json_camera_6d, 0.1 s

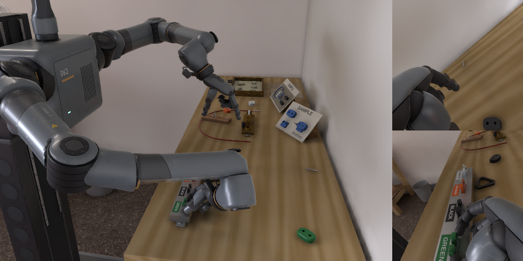R -29 205 943, -74 54 39, 31 -24 92, 15, tips 17 25 107, 26 67 109, 6 44 68, -13 41 61. L 87 -56 1174, 2 91 40, -98 -7 21, 70, tips 17 13 122, 29 -105 124, 6 -44 75, -13 -40 67. Base. Camera 592, -2 -91 -40
{"right": {"position": [-0.029, 0.205, 0.943], "rotation": [-0.591, -0.807, -0.009, 0.310, -0.237, 0.921], "gripper": 0.015, "thumb": [0.017, 0.025, 0.107], "index": [0.026, 0.067, 0.109], "middle": [0.006, 0.044, 0.068], "ring": [-0.013, 0.041, 0.061]}, "left": {"position": [0.087, -0.056, 1.174], "rotation": [-0.219, 0.397, -0.891, -0.976, -0.074, 0.207], "gripper": 0.070, "thumb": [0.017, 0.013, 0.122], "index": [0.029, -0.105, 0.124], "middle": [0.006, -0.044, 0.075], "ring": [-0.013, -0.040, 0.067]}, "base": [0.000, 0.000, 0.000]}

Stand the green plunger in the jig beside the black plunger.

{"right": {"position": [-0.029, 0.206, 0.943], "rotation": [-0.591, -0.807, -0.009, 0.310, -0.237, 0.921], "gripper": 0.014, "thumb": [0.016, 0.024, 0.107], "index": [0.026, 0.067, 0.109], "middle": [0.006, 0.044, 0.068], "ring": [-0.013, 0.042, 0.060]}, "left": {"position": [0.087, -0.056, 1.173], "rotation": [-0.219, 0.397, -0.891, -0.976, -0.074, 0.206], "gripper": 0.052, "thumb": [0.017, 0.002, 0.124], "index": [0.027, -0.088, 0.123], "middle": [0.006, -0.044, 0.075], "ring": [-0.013, -0.041, 0.066]}, "base": [0.000, 0.000, 0.000]}
